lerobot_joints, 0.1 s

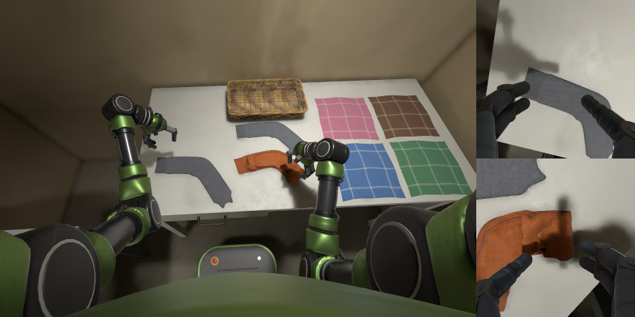R joints 15 -7 114 30 -80 131, 456 -264 881, 0 -1 -100, -81 -59 1, 59, tips 0 -39 146, 12 37 147, -12 38 147. L joints 15 20 89 42 -104 102, 583 280 927, 0 0 -100, 25 -97 0, 65, tips 0 42 146, 12 -40 147, -12 -40 147. Torso joints 677. Base. Head -3 62. Camera 98 -3 1663, 47 -2 -88, -5 -100 0
{"right_j1.pos": 14.8, "right_j2.pos": -7.3, "right_j3.pos": 114.3, "right_j4.pos": 30.0, "right_j5.pos": -80.4, "right_j6.pos": 131.3, "right_grip.pos": 47, "right_thumb_x.pos": 0.0, "right_thumb_y.pos": -38.8, "right_thumb_z.pos": 145.6, "right_index_x.pos": 11.5, "right_index_y.pos": 37.5, "right_index_z.pos": 147.0, "right_middle_x.pos": -11.5, "right_middle_y.pos": 37.7, "right_middle_z.pos": 146.8, "left_j1.pos": 14.9, "left_j2.pos": 19.8, "left_j3.pos": 88.5, "left_j4.pos": 41.7, "left_j5.pos": -104.0, "left_j6.pos": 101.7, "left_grip.pos": 52, "left_thumb_x.pos": 0.0, "left_thumb_y.pos": 41.7, "left_thumb_z.pos": 145.7, "left_index_x.pos": 11.5, "left_index_y.pos": -40.3, "left_index_z.pos": 147.0, "left_middle_x.pos": -11.5, "left_middle_y.pos": -40.4, "left_middle_z.pos": 146.7, "t1.pos": 676.8, "forward.pos": 0.0, "left.pos": 0.0, "turn_left.pos": 0.0, "pan.pos": -3.0, "tilt.pos": 62.0}

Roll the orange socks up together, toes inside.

{"right_j1.pos": 15.1, "right_j2.pos": -7.4, "right_j3.pos": 114.2, "right_j4.pos": 30.4, "right_j5.pos": -80.3, "right_j6.pos": 131.1, "right_grip.pos": 48, "right_thumb_x.pos": 0.0, "right_thumb_y.pos": -38.3, "right_thumb_z.pos": 145.6, "right_index_x.pos": 11.5, "right_index_y.pos": 37.9, "right_index_z.pos": 147.0, "right_middle_x.pos": -11.5, "right_middle_y.pos": 37.2, "right_middle_z.pos": 146.8, "left_j1.pos": 14.9, "left_j2.pos": 19.8, "left_j3.pos": 88.5, "left_j4.pos": 41.7, "left_j5.pos": -104.0, "left_j6.pos": 101.7, "left_grip.pos": 52, "left_thumb_x.pos": 0.0, "left_thumb_y.pos": 42.0, "left_thumb_z.pos": 145.7, "left_index_x.pos": 11.5, "left_index_y.pos": -40.7, "left_index_z.pos": 147.0, "left_middle_x.pos": -11.5, "left_middle_y.pos": -40.5, "left_middle_z.pos": 146.7, "t1.pos": 676.8, "forward.pos": 0.0, "left.pos": 0.0, "turn_left.pos": 0.0, "pan.pos": -3.0, "tilt.pos": 62.0}
